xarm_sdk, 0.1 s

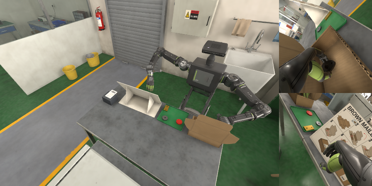R 363 -400 910, 0 1 -100, 82 58 1, 29, tips 15 25 124, 20 69 125, 4 69 125, -12 69 122, -28 71 109. L 506 184 822, 20 2 -98, -22 98 -2, 36, tips 15 -19 124, 24 -69 125, 7 -71 126, -10 -43 56, -22 -42 51. Base. Camera 1238 150 1825, -56 -46 -69, -61 79 -3
right.set_servo_cartesian([362.9, -400.3, 909.9, 179.4, -0.5, 125.3])
right.set_gripper_position(255)
right.move_thumb(15.0, 24.9, 124.2)
right.move_index(20.4, 68.8, 125.1)
right.move_middle(4.1, 68.8, 125.5)
right.move_ring(-12.4, 68.7, 121.6)
right.move_little(-27.6, 71.0, 108.7)
left.set_servo_cartesian([506.3, 184.1, 822.3, -178.7, 11.2, -167.1])
left.set_gripper_position(323)
left.move_thumb(15.3, -18.6, 124.4)
left.move_index(24.4, -68.9, 125.2)
left.move_middle(6.7, -71.2, 125.6)
left.move_ring(-10.1, -42.8, 56.1)
left.move_little(-22.0, -42.1, 51.0)
base.move(0.0, 0.0, 0.0)

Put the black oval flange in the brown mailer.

right.set_servo_cartesian([363.0, -400.4, 909.8, 179.4, -0.5, 125.3])
right.set_gripper_position(254)
right.move_thumb(15.2, 24.2, 124.1)
right.move_ring(-12.4, 68.4, 121.8)
left.set_servo_cartesian([505.9, 184.0, 822.7, -178.7, 11.3, -167.1])
left.set_gripper_position(192)
left.move_thumb(18.3, -42.6, 118.4)
left.move_index(22.4, -58.0, 122.2)
left.move_middle(6.2, -58.2, 121.4)
left.move_ring(-10.2, -43.0, 56.0)
left.move_little(-21.3, -41.3, 50.8)
base.move(0.2, 0.0, 0.0)
